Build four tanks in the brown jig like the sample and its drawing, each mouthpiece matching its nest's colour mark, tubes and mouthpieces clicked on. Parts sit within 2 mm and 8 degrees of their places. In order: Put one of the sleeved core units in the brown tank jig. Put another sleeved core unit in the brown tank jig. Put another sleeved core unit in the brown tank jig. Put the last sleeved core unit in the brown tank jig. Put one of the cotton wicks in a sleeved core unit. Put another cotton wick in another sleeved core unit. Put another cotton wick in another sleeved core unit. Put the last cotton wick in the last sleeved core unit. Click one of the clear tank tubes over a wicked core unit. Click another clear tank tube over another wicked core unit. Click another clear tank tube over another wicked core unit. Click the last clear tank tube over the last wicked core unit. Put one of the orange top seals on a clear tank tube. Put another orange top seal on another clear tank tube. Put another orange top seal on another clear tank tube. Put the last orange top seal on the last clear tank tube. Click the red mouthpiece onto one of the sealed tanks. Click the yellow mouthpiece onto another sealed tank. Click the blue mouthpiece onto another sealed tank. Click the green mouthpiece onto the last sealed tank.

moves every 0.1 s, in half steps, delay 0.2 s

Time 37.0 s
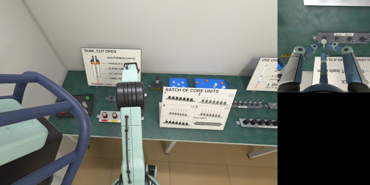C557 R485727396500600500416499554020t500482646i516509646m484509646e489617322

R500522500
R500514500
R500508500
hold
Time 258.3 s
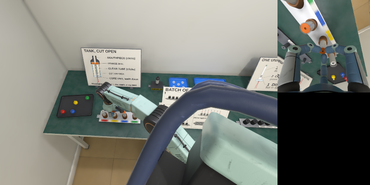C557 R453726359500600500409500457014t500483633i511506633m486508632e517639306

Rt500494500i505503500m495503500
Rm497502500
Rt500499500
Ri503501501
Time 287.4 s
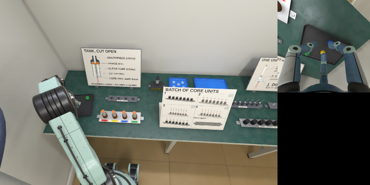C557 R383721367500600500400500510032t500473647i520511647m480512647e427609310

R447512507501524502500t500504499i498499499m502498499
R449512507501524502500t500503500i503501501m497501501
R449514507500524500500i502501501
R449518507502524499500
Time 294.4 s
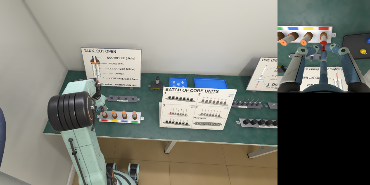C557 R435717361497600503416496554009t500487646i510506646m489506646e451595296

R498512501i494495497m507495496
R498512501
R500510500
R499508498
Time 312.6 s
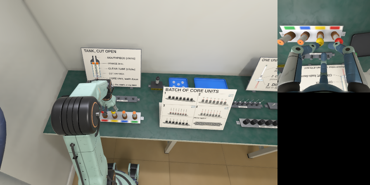C557 R446712361496600503416495555028t500478646i519511647m481511647e454593293

R397504516497500499500
R397510516
R399516517
R399518515500500500500
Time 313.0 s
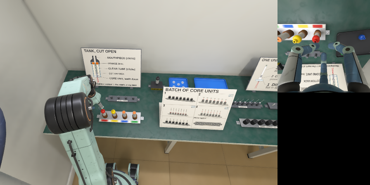C557 R423712364498600502416497555028t500478646i519511647m481511647e447596298

R399522515
R399526515500500500500
R401530516
R403534515500500500500
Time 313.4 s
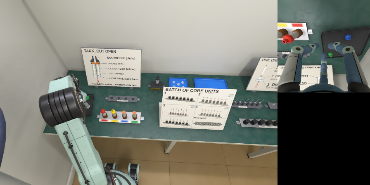C557 R401717367499600501416498555028t500478646i519511647m481511647e437603306

R407542514
R415550513498500501500
R437552509
R462550506
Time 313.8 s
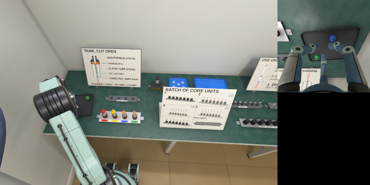C557 R381726370500600500416500555028t500478646i519511647m481511647e424614313

R482538505
R494524502
R500512500
R502508499
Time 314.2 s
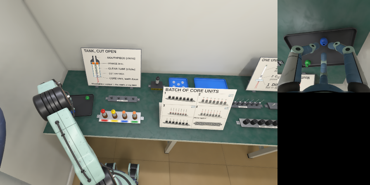C557 R375734371500600500416500555028t500478646i519511647m481511647e419620317

hold
hold
hold
R502504499499500498500
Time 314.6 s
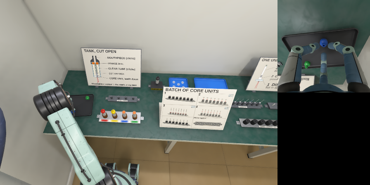C557 R375735371499600500416499555028t500478646i519511647m481511647e419620317

R501508497
R499510498
R500512500
R500516500
R500520500
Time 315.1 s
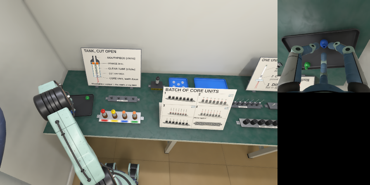C557 R375737370500600500416500555028t500478646i519511647m481511647e419621318

R500518500
R500512500
R500506500
hold
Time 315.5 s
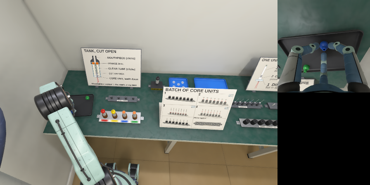C557 R375741370500600500416500555028t500478646i519511647m481511647e418623319

R500502500
hold
hold
hold
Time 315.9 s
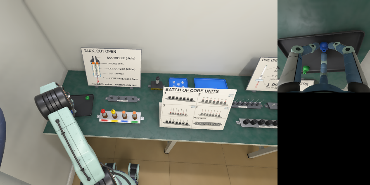C557 R375742370500600500416500555028t500478646i519511647m481511647e418623319

Rt500504501i495497500m505497500
hold
Rt500504500i495497499m505497499
Rt500506500i495497500m505497500
Ri495497500m505497500
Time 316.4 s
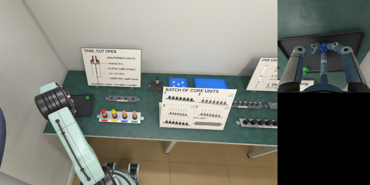C557 R375742370500600500416500555019t500482647i515509647m486509647e418623319

Rt500505500i498499500m504497500
Rt500506500i500500499m500500499
Rt500502499i496498498m504498498
Rt500504497i491495496m509495496
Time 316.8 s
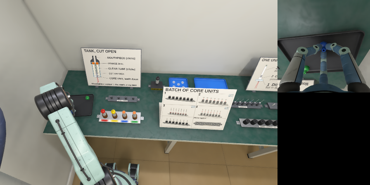C557 R375741370500600500416500555012t500487647i513507647m487507648e418623319

Rt500504496i490494495m510494495
R500492500t500505497
R502478499i491495496
R510458498
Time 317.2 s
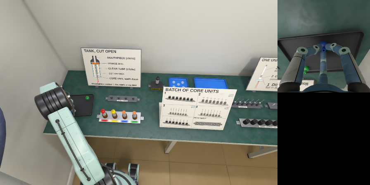C557 R375741370500600500416500555009t500488646i511506647m488505647e418623319

R526438496
R549430494
R569434491500500500500t500503499i495497497m506498497
R582442490t500504499i494497497m507497497
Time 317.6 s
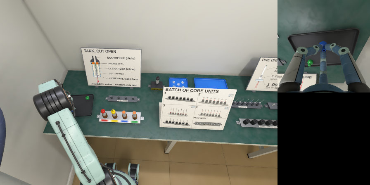C557 R381729370500600500416500555009t500488646i511506647m489505647e424614314

R590450489t500505498
R594458488i493496496m508496496
R596464487
R598468488
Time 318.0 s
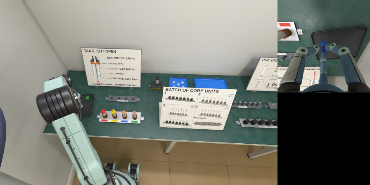C557 R401717367499600501416499555009t500488646i511506647m489505647e436603306

R598472488
R600474488
R600478488
R601482490
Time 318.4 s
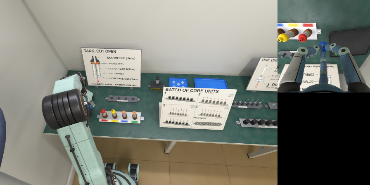C557 R422711365499600500416499555009t500488646i511506647m489505647e447597299

R600486488
R602490487
R605494488
R603502489
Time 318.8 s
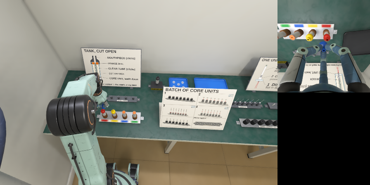C557 R445708362499600500416499555009t500488646i511506647m489505647e454593292

R600512488
R586522489
R564534493
R537536497
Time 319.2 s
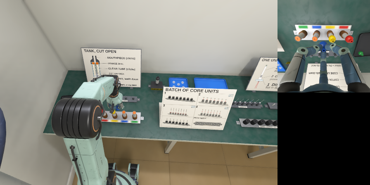C557 R466710359499600500416499555009t500488646i511506647m489505647e459593292

R515528499
R502518499500500500500
R500510500
R500504500
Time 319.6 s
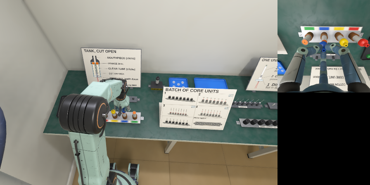C557 R471716359500600500416500555009t500488646i511506647m489505647e460595295

hold
hold
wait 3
R500502500504500505500
R499504498505500509500t500506497i493495496m507495496
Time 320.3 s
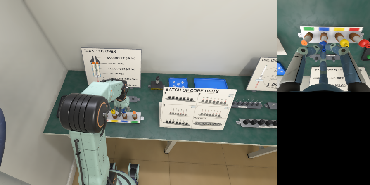C557 R471716359500600500416500555009t500488646i511506647m489505647e460595296

R499506498506500511500
R499506498508500510500
R500508500507500506500
R500510500
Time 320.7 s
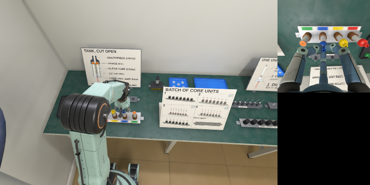C557 R471717359494600504417492555009t500488646i511506647m488505647e461594295

R500512500
R500512500
R500510500
R500512500t500505498i492496496m509497496
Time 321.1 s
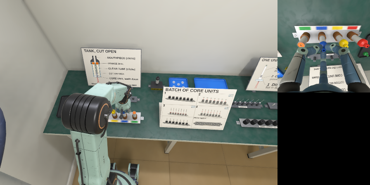C557 R471719359492599506417490554009t500488646i511506647m488505647e462595296

hold
hold
hold
R500506500
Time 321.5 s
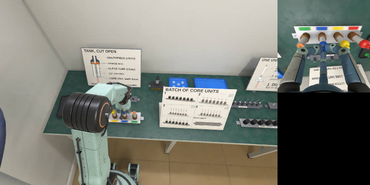C557 R471721359492599507417490554009t500488646i511506647m489505647e462595296

R500508500
R500510500
R500512500
Ri492496496
hold
hold
R498514501
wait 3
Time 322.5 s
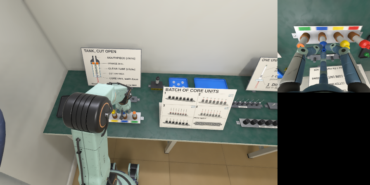C557 R471721359492599507417489554009t500488646i511506647m489505647e462595297

R500508500
R500504500
R498498501
R500494500
R500492500
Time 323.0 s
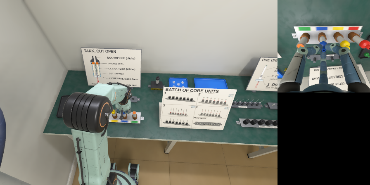C557 R471721359492599507417490554009t500488646i511506647m489506647e462595296

R500492500
hold
hold
hold
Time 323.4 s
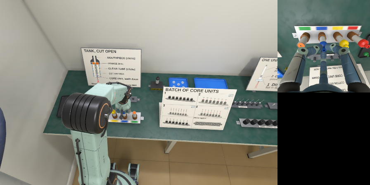C557 R471719359492599507417490554009t500488646i511506647m489506647e462595296

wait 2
R500504500
R500508500
R500508500
R500506500
R500504500
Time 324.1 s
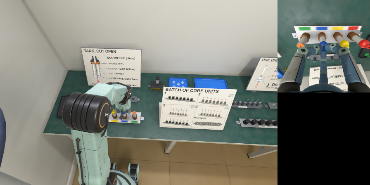C557 R471721359492599507417490554009t500488646i511506647m489506647e462595296

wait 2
Rt500502499i496498498m504498498
Rt500499500i499500500m501500500
Rt500498500i502501500m498501500
Rt500496500i504502500m496502500
Rt500491500i508505499m491505499
Rt500490500i507504500m493505500
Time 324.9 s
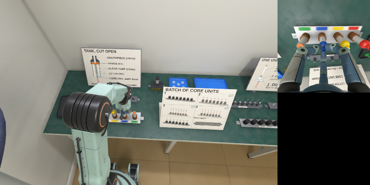C557 R471721359492599507417490554012t500487646i512507647m488506647e462596297

Rt500495500i504503500m496503500
hold
R500488500
R500466500
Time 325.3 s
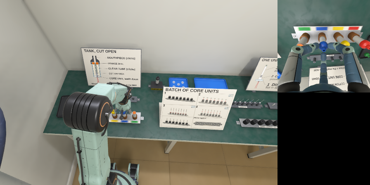C557 R471721359492599506417490554028t500477646i519511647m481511647e462596297

R480454510498506501500
R449456528497514499500
R421470545497520497500
R410488551497522497500
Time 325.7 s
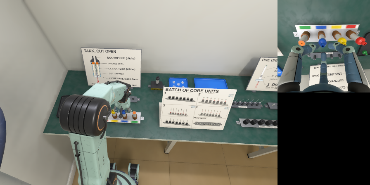C557 R468714360492599506419490557028t500478646i519511647m481511647e460594293

R407500553497524499500
R406506551498524501500
R406512551497524499500
R406518551497522499500
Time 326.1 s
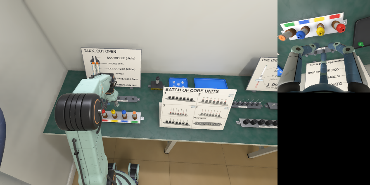C557 R448711371495600505429493571028t500478646i519511647m481511647e454597300

R407520553497522499500
R408522552498524501500
R408528550500524500500
R408534550499522498500
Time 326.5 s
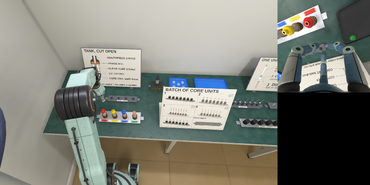C557 R427715382498600503443497582028t500478646i519511647m481511647e445606312

R411540549497522499500
R415546547498522501500
R429552540500520500500
R449556530499518498500
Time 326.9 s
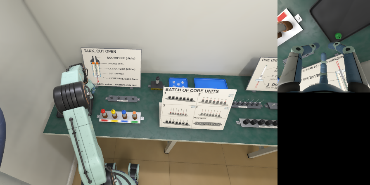C557 R407723393499600501458499591028t500478646i519511647m481511647e434620323

R470548518500514500500
R488534507
R498520501
R502510499
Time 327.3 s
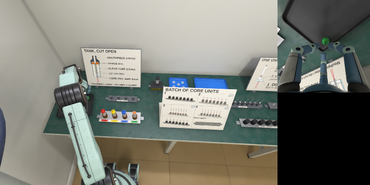C557 R397734398500600500469500595028t500478646i519511647m481511647e429630329

hold
R500502500
hold
hold
